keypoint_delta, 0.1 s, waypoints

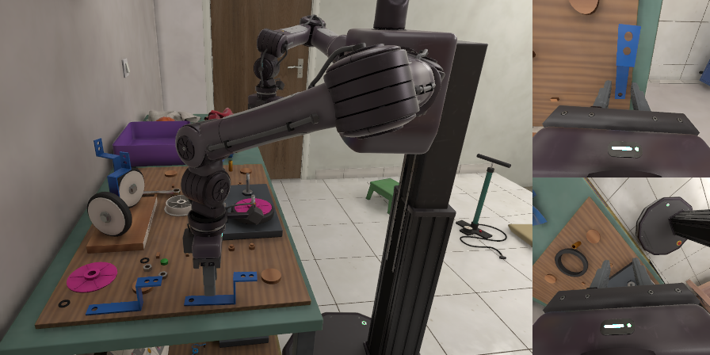R 5 347 1172, 0 100 0, 90 0 -45, 41. L -98 472 567, 0 100 -1, 7 -1 -100, 35. Base. Camera 531, 1 40 92, 100 -2 0

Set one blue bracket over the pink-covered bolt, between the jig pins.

R500500502501501498501501498 L499530498500500501501500501 B500500500
